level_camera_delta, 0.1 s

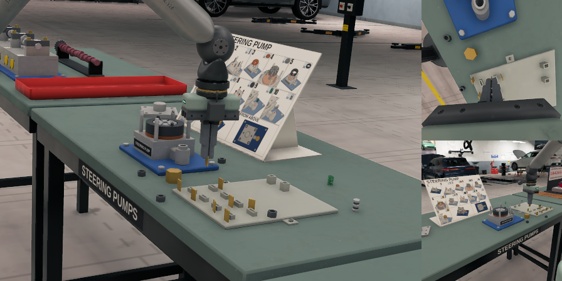R 22 383 1378, 0 100 0, 96 0 30, 1. Base. Camera 460, 2 25 97, 100 -7 0

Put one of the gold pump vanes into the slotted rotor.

R480487547500495500499
